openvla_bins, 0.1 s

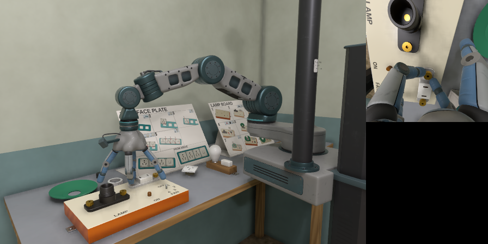R -167 181 825, 2 99 15, -8 -15 98, 19, tips 0 -17 156, 100 0 155, 0 21 158, -101 0 155. Base. Camera 374, -2 -99 -15

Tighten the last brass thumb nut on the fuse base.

128 128 128 128 110 125 31 128 128 128 128 128 128 128 128 128 128 128 128 128 128 128
